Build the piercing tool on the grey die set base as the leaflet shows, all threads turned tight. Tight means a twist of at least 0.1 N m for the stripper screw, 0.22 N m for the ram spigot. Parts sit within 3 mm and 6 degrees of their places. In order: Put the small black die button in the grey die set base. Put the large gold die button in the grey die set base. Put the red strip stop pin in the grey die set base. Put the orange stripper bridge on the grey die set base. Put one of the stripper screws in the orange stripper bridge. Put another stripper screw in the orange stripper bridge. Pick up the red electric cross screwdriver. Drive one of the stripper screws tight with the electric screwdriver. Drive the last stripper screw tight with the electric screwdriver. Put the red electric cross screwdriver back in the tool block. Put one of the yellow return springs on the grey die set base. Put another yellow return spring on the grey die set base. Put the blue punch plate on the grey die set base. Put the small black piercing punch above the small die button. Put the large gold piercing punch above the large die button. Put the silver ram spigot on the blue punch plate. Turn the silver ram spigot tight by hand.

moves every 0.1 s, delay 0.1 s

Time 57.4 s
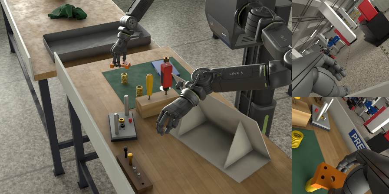C535 R471748683499600500446499416036t512512605i520559605m505563605r492535547l482535542e527663746 L518703496469590470565543562018t513476605i520445606m505445606r492466555l482467550e620655511

R482482429499527502500
R485484427500528503500
R489485426500528503500
R494487426500528502500t501531490r499501500
R499488426500528501500
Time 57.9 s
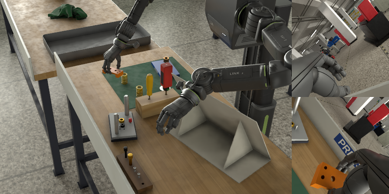C535 R464742655497600502421499439036t512512605i520559605m505563605r492535547l482535542e514669731 L518703496469590470565543562018t513476605i520445606m505445606r492466555l482467550e620655511

R504489426500528501500e473520428
R509490426501527501500e477518422
R513491426501527501500e481512415
R518493426501527500500e485502409
R522496426501527500500e491492404
